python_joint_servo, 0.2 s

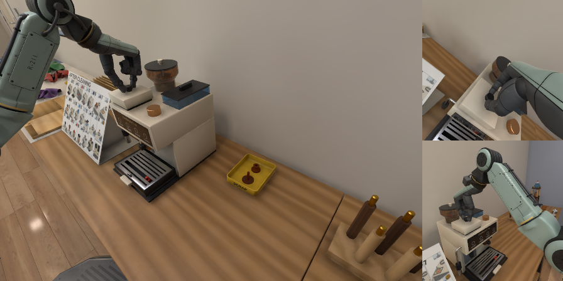R joints 15 1 136 5 -98 -5, 507 -75 1062, 4 0 -100, 99 -12 4, 9, tips 19 35 148, 21 71 150, 8 54 75, -13 52 67. Torso joints 757. Camera 82 -630 1309, 68 42 -60, 49 -87 -6
arm.servo_j([0.259, 0.010, 2.373, 0.087, -1.705, -0.094])
arm.gripper.move(0.009)
arm.move_thumb(0.019, 0.035, 0.148)
arm.move_index(0.021, 0.071, 0.150)
arm.move_middle(0.008, 0.054, 0.075)
arm.move_ring(-0.013, 0.052, 0.067)
torso.move(0.757)

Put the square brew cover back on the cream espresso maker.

arm.servo_j([0.258, -0.008, 2.359, 0.086, -1.670, -0.097])
arm.gripper.move(0.000)
arm.move_thumb(0.022, 0.057, 0.142)
arm.move_index(0.025, 0.049, 0.141)
